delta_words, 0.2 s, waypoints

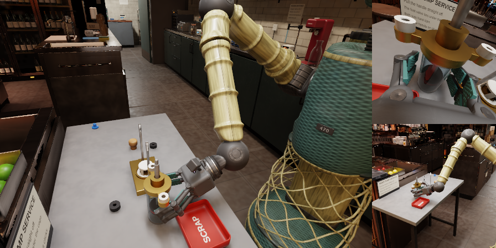R -58 438 375, -84 42 -33, -37 0 93, 75. Base. Camera 496, 1 48 87, 100 -3 0

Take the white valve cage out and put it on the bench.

R away 1 tipaway 0 B500500500
